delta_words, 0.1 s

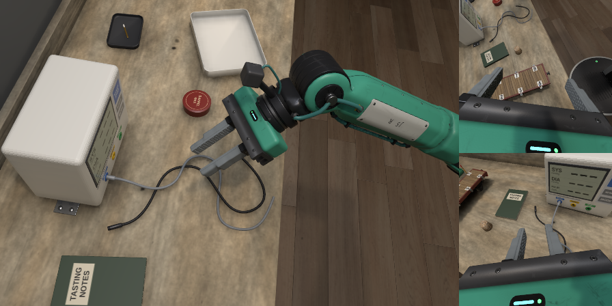R 16 524 302, -75 58 -32, -39 0 92, 34. L -3 431 -181, 21 66 72, 80 31 -52, 110. Camera 671, 9 85 51, 99 -11 0

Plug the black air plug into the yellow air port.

R left 39 down 29 near 21 tipnear 1 cw 2 tipleft 1 L right 0 tipaway 0
